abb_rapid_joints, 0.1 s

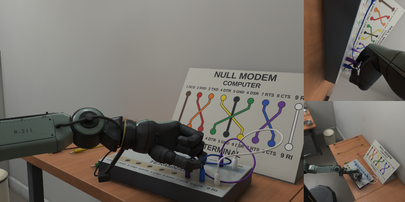R joints 78 0 94 -43 -20 -35, 120 -616 86, -61 -74 -28, 77 -64 4, 0, tips 22 44 129, 24 69 131, 8 52 89, -13 48 79. Torso joints 694. Base. Camera -465 -399 326, 97 -17 -17, -17 -99 0
MoveAbsJ [77.6,-0.3,93.6,-42.6,-20.2,-35.0], vmax, fine, tool0;
g_MoveTo 0.0;
Set_thumb [22.1,44.0,129.0];
Set_index [24.2,69.2,131.2];
Set_middle [8.1,51.9,88.7];
Set_ring [-13.3,48.3,79.0];
Set_torso [694.4];
Set_base [0.0,0.0,0.0];

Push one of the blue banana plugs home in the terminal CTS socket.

MoveAbsJ [76.0,-1.4,97.8,-40.3,-23.6,-37.3], vmax, fine, tool0;
g_MoveTo 6.9;
Set_thumb [22.1,37.5,129.0];
Set_index [23.2,75.9,130.7];
Set_middle [8.1,52.0,89.4];
Set_ring [-13.3,48.1,79.5];
Set_base [-0.1,0.0,0.0];
